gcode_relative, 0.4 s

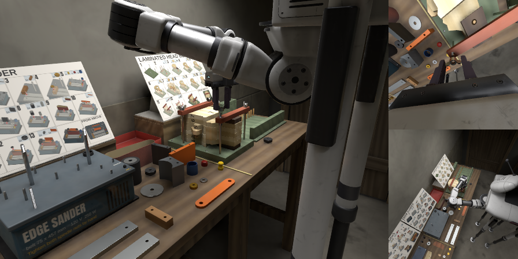R 549 -193 1016, 1 0 -100, -31 -95 0, 37. Base. Camera 19 550 1248, 63 -71 -33, -75 -66 -2

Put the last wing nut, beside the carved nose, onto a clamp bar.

G91 G1 X4.5 Y-1.7 Z-16.1 A0.0 B0.0 C0.0 S26.6
